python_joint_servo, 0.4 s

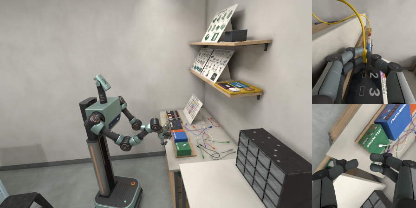R joints 45 -8 88 17 -110 -49, 644 -94 1030, 31 40 -86, 38 78 50, 21, tips 0 -19 129, 12 19 131, -12 19 131. L joints 25 3 57 -79 -93 -88, 519 497 864, -11 98 -14, 10 15 98, 3, tips 0 12 145, 12 -9 147, -12 -8 146. Torso joints 699. Base. Camera 869 -1226 1800, -24 90 -35, 97 23 -8
right.servo_j([0.777, -0.140, 1.536, 0.298, -1.925, -0.855])
right.gripper.move(0.021)
right.move_thumb(0.000, -0.019, 0.129)
right.move_index(0.012, 0.019, 0.131)
right.move_middle(-0.012, 0.019, 0.131)
left.servo_j([0.438, 0.054, 0.994, -1.375, -1.628, -1.539])
left.gripper.move(0.003)
left.move_thumb(0.000, 0.012, 0.145)
left.move_index(0.012, -0.009, 0.147)
left.move_middle(-0.012, -0.008, 0.146)
torso.move(0.699)
base.move(0.000, 0.000, 0.000)

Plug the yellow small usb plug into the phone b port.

right.move_index(0.012, 0.019, 0.130)
right.move_middle(-0.012, 0.018, 0.131)
left.servo_j([0.466, 0.060, 0.971, -1.346, -1.622, -1.545])
left.gripper.move(0.000)
left.move_thumb(0.000, -0.002, 0.139)
left.move_index(0.012, 0.003, 0.142)
left.move_middle(-0.012, 0.003, 0.141)
